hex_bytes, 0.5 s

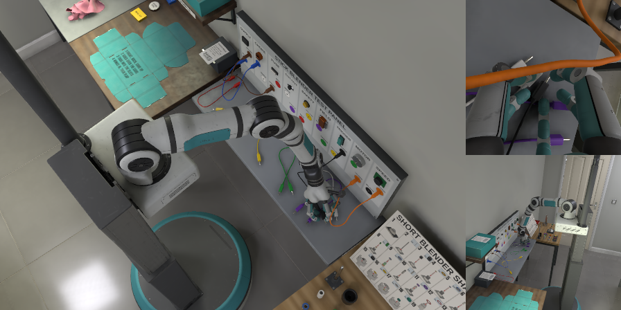R 222 1667 588, 21 83 -52, -98 17 -12, 41, tips 0 -30 147, 28 -9 147, 17 24 147, -14 21 144, -27 -10 146. Base. Camera 1692, -6 89 45, 100 7 0

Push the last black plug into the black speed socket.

8107FA7DF800800800ACE8008008008008008008008008007DD81A8137E580C80F800800800
